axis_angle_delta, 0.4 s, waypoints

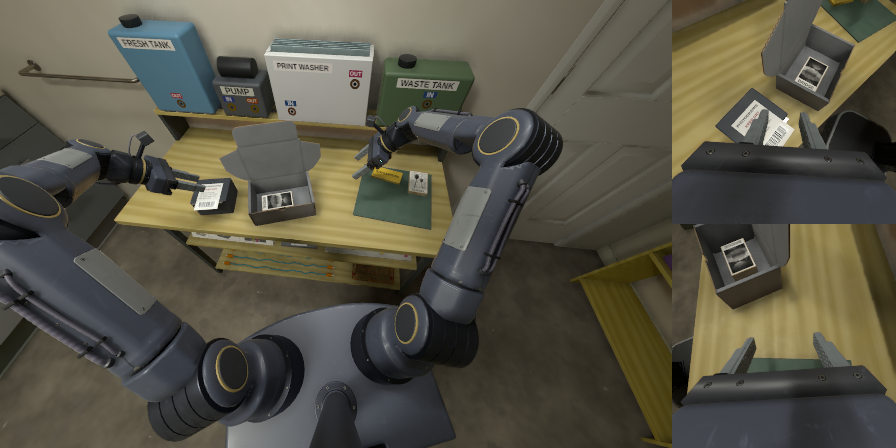R 603 -210 126, 21 59 -78, 94 -34 0, 83. L 584 297 173, 27 -62 -74, -90 -43 4, 44. Base. Camera 42 -15 674, 53 -11 -84, -21 -98 0

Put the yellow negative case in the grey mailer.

right position: 2.6 -13.4 -2.7; rotation: 0.05 -0.04 -1.00 9.8
left position: 0.0 0.0 0.0
base: 0.0 0.0 0.0
